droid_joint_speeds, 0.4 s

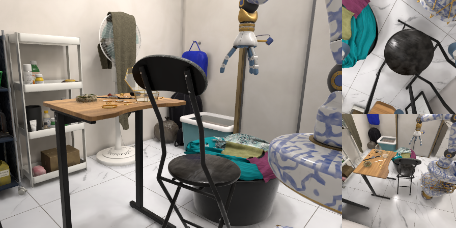R joints 22 11 -1 97 1 72 -115, 446 -159 839, 0 2 -100, -2 100 2, 142, tips 0 -81 147, 70 41 147, -70 41 147. Torso joints 273. Base. Camera -38 794 875, 66 -72 -21, -74 -68 2

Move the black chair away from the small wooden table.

[0.25, 0.39, 0.20, -0.10, 0.63, 0.16, -1.01, 0.19, 0.000, 0.034, -0.002, -0.036, -0.019, -0.001, 0.036, -0.019, -0.001, 0.000, 0.000, 0.000, 0.000]
